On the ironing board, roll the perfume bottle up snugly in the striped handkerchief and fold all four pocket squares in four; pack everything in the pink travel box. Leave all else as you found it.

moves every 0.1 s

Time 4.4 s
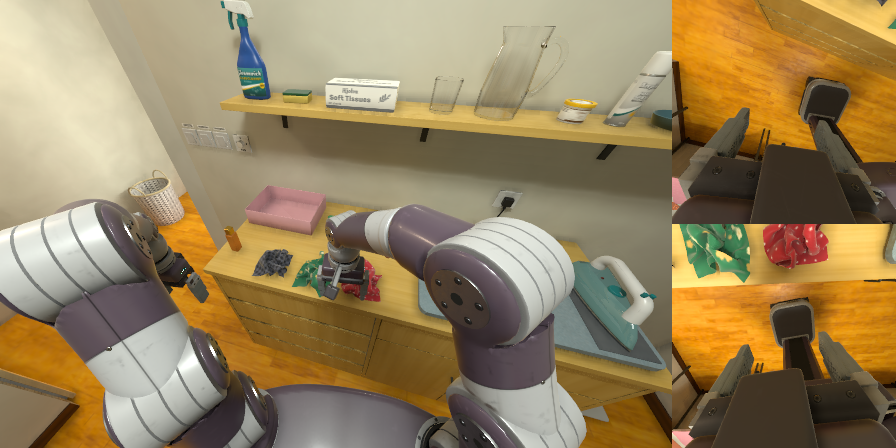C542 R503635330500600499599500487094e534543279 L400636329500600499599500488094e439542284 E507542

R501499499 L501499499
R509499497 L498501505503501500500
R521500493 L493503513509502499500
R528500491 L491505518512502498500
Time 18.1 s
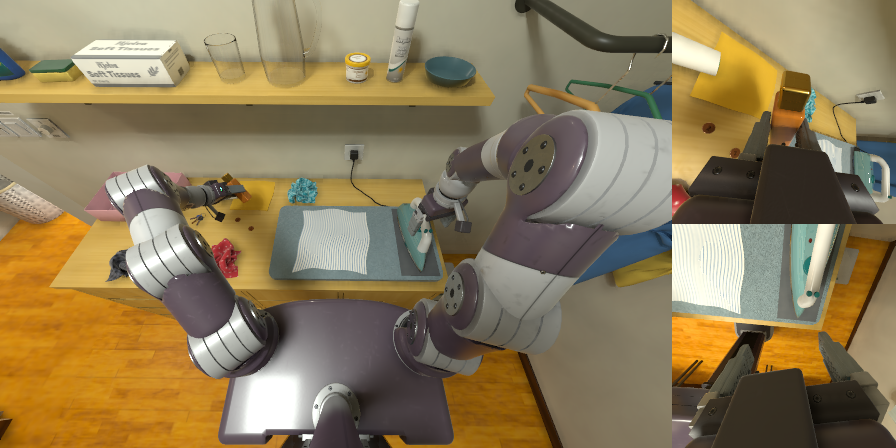C558 R563638334500600499596500528094e552535284 L407669395541563566582442504037e410581319 E500557

R497505510500493501500 L534502491487495490500
R497505510501493501500 L533503490487495491500
R497506510501493500500 L533503490487495491500
R497506510501493500500 L533503490486495490500
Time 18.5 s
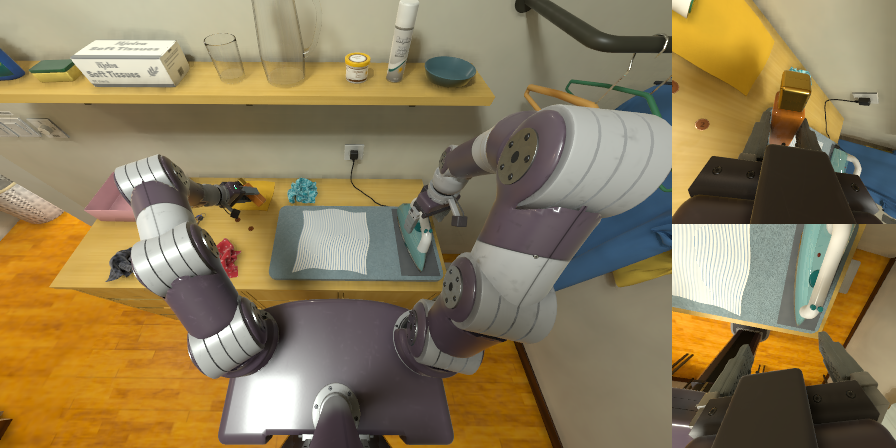C558 R562641339500600500592501538094e552536289 L421671391545569556572435523037e417577321 E500557

R496505510500493500500 L533504491486495490500
R496505511500492500500 L533505491487495491500
R497505511501492500500 L534505491487495491500
R497506510501493500500 L533504491487494491500
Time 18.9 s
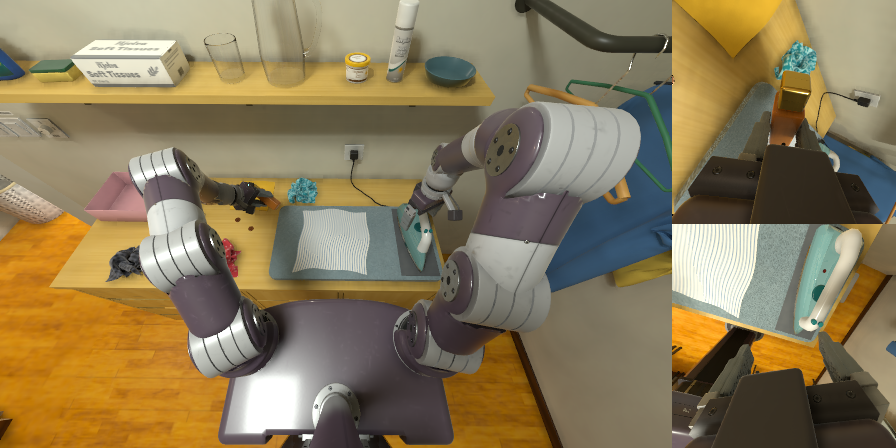C558 R560643344500600499587500549094e552538294 L435673388550573546560432543037e423575323 E500557

R497505510501493500500 L532505490487494492500
R496505509500493500500 L532505490487493495500
R496505510500493500500 L532506490486493496500
R497506510500493500500 L532506490486493496500
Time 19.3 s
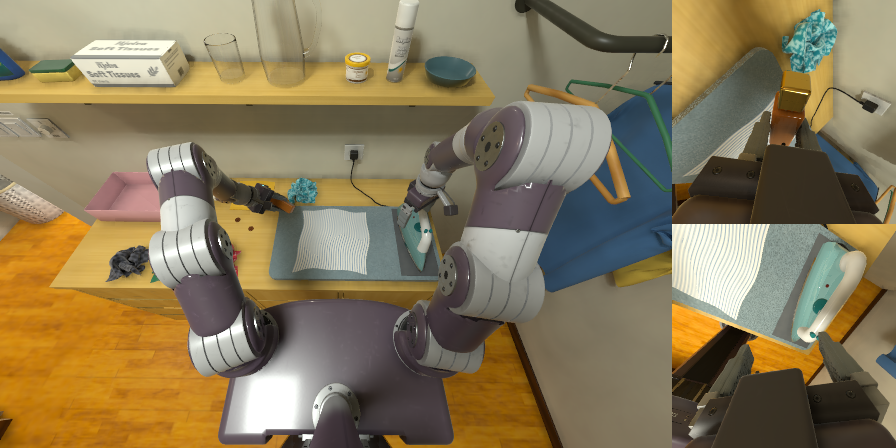C558 R558646349500600499582500558094e551541299 L449676384552577536549438562037e430574326 E500557

R497505510501492501500 L532507491486493496500
R496505510501492501500 L532507491487493496500
R496505510501493500500 L532508490487493496500
R496506510500493500500 L531508490486493496500
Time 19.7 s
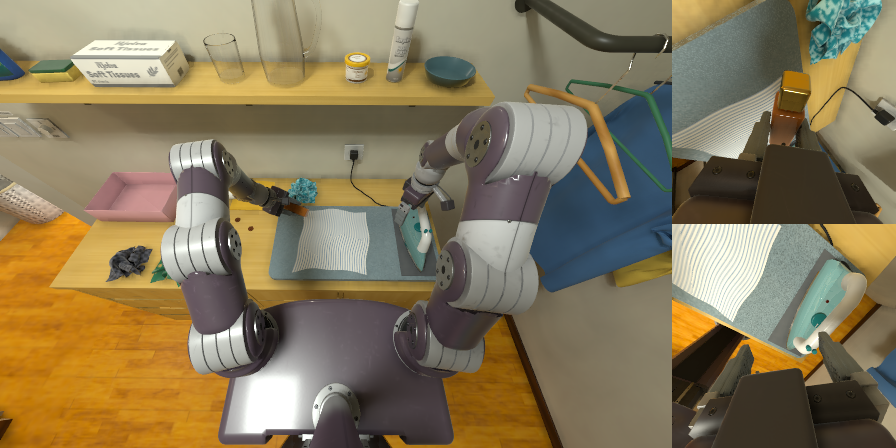C558 R556648354500600500575500566094e551543303 L462680380553581525538450578037e438575329 E500557

R496505511500493500500 L531508490487493498500
R496505510500493500500 L531508491488492500500
R496505510501493500500 L531510490488491500500
R496505510501492500500 L531509490488491500500
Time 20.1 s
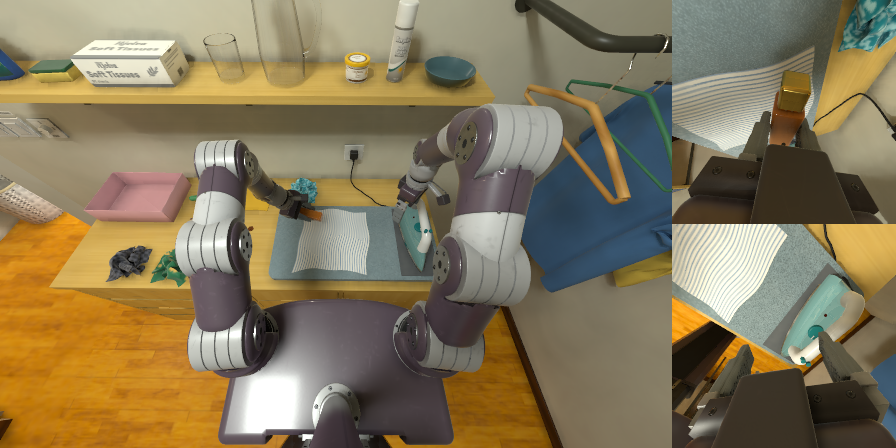C558 R555651359500600499567501574094e550547308 L476685376552584515527467590037e447576331 E500557

R496505510501493500500 L531509491488492501500
R496505510500493500500 L531510490488492501500
R496505510500493500500 L530510491488492501500
R496505510501493500500 L530511491488492501500
